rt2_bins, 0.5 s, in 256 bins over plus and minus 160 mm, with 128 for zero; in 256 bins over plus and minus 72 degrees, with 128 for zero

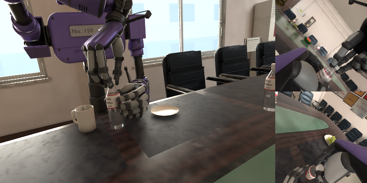R 719 -41 208, 1 1 -100, 51 -86 0, 21, tips 26 55 217, 42 101 219, 11 103 219, -18 75 98, -39 73 89. L 718 -32 122, 44 -90 -2, -90 -44 -8, 52, tips 29 -42 218, 37 -120 219, 7 -120 219, -22 -119 213, -48 -118 191. Camera 1380 -196 334, -89 36 -26, 40 91 -9

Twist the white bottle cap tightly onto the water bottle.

0 127 128 128 128 128 63 248 129 128 128 128 128 128 128 128 128 128 128 128 128 128 128 128 128 128 128 128 128 198 128 128 128 128 128 128 128 128 128 128 128 128 128 128 128
